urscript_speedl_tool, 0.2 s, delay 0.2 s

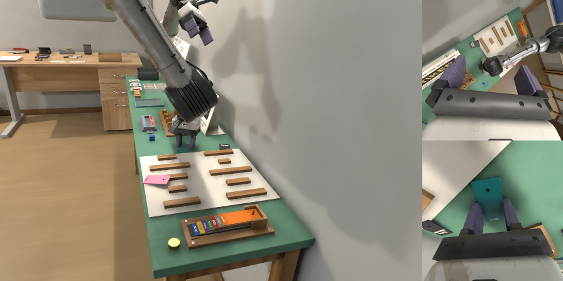R -66 469 960, 0 100 0, -98 0 20, 39. L -29 94 1048, 45 74 -50, -44 -30 -84, 94. Base. Camera 465, 3 42 91, 100 -6 0

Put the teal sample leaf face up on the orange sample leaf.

speedl(in_tool([0.029, -0.020, -0.085, 0.00, 0.00, -0.15]), a=5) # right
rq_move(176) # right
speedl(in_tool([0.000, 0.000, 0.000, 0.00, 0.00, 0.00]), a=5) # left
rq_move(0) # left
set_base([0.000, 0.000, 0.00])
